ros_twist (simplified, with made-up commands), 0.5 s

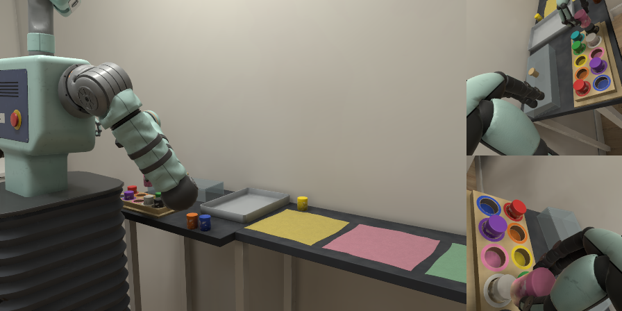R 320 -18 118, 0 -1 -100, 70 71 -1, 26, tips 12 19 104, 18 58 105, 3 59 105. L 300 312 233, 0 0 -100, -58 82 0, 81, tips 13 10 103, 18 -89 104, 3 -90 105. Base. Camera -512 -1113 429, 74 65 -18, 66 -75 -2

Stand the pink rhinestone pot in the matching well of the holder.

right_twist: {linear: {x: 0.006, y: 0.121, z: -0.050}, angular: {x: -0.01, y: 0.00, z: 0.07}}
right_gripper: {position: 0.012}
right_thumb: {thumb_x: 0.000, thumb_y: 0.000, thumb_z: 0.000}
right_index: {index_x: 0.000, index_y: 0.000, index_z: 0.000}
right_middle: {middle_x: 0.000, middle_y: 0.000, middle_z: 0.000}
left_twist: {linear: {x: 0.000, y: 0.001, z: 0.000}, angular: {x: 0.00, y: 0.00, z: 0.00}}
left_gripper: {position: 0.081}
left_thumb: {thumb_x: 0.000, thumb_y: 0.000, thumb_z: 0.000}
left_index: {index_x: 0.000, index_y: 0.000, index_z: 0.000}
left_middle: {middle_x: 0.000, middle_y: 0.000, middle_z: 0.000}
cmd_vel: {linear: {x: 0.000, y: 0.000}, angular: {z: 0.000}}
